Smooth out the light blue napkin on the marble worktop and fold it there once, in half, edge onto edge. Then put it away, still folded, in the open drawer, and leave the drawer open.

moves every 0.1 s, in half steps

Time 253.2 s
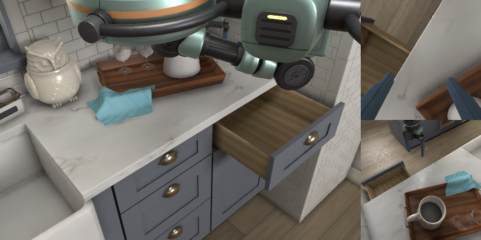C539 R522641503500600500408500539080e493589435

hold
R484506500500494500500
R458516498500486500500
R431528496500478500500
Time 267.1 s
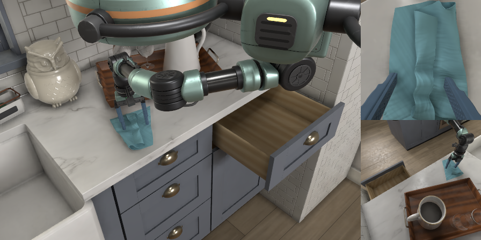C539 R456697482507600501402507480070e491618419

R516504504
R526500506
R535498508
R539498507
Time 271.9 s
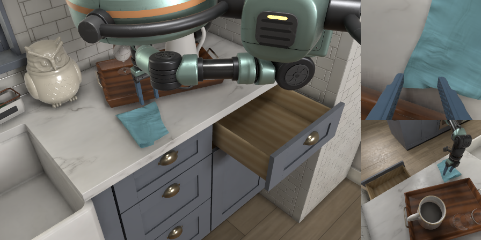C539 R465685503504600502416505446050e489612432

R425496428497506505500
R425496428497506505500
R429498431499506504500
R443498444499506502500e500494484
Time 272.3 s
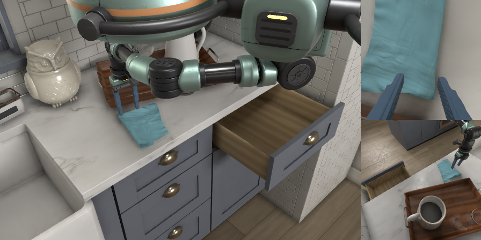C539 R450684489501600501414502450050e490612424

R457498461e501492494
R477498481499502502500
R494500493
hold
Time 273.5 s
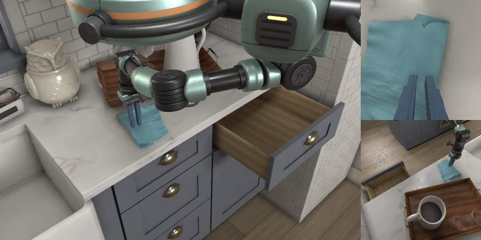C539 R456693479500600500415500447012e492614414

R500528500
R490516494500504500500
R483506488500506500500
R480500486500508500500
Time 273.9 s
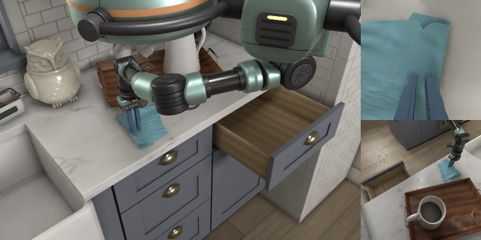C539 R456697478500600500415500448012e492617415

R478498487500508500500
R478500487500508500500
R478500487500508500500
R481500488500508502500
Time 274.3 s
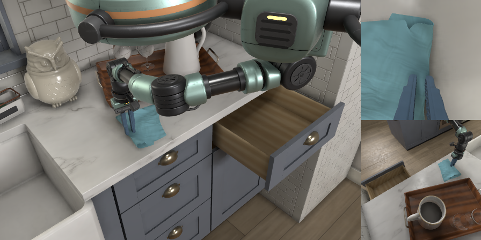C539 R450697475501600500411500454012e492617414

R481500488500506502500
R488500493500504500500
hold
hold
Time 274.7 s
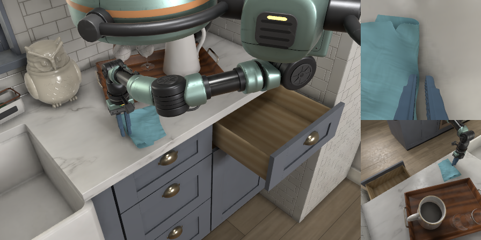C539 R448697473500600500410500457012e492618414

R502478501500496500500e500482498
R502458501500490500540e499474496
R508464506500482500540e500478498
R517480510500474500540
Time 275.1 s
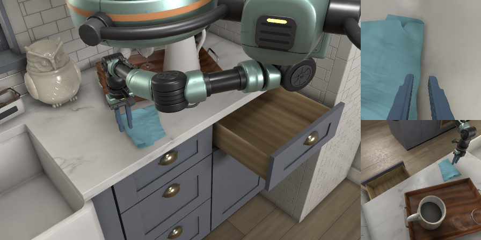C539 R449691474500600500413500450029e492614414

R520490514500468500540
R522498515500464500537
R525500519500464500500
R528500520500464500500
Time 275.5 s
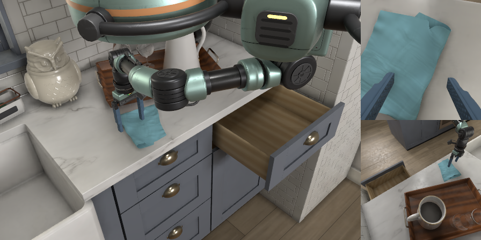C539 R454690477500600500429500430080e492613414

R528500520500464500500e497492505
R528500520500462500500
R529500518500462498500
R529500518500462498500
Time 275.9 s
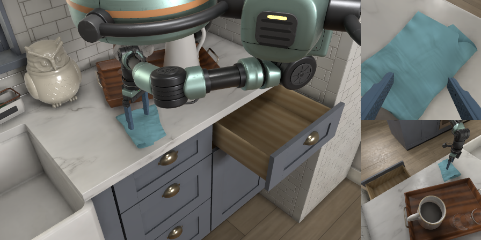C539 R459690481500600500449500414080e492612415

R527502518500464500500
R527502518500464500500
R527500518500462500500
R528500520500462500500e498496507
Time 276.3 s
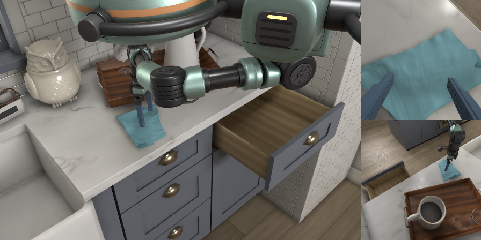C539 R465690485500600500475500403080e491612416

R526500520500464500500e497496511
R528500520500464500500e499496511
R527500518500462500500e498498509
R525502517500464500500e498500509
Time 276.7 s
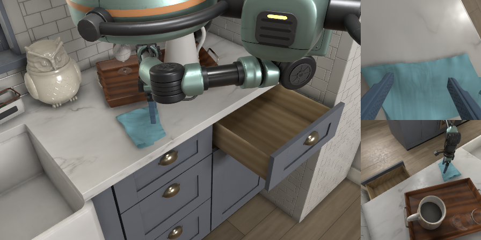C539 R471690490500600500503500400080e491612419

R520502514500472500500e498502507
R515500509500482500500e499502504
R507500504502490500500e499500502
R502500501
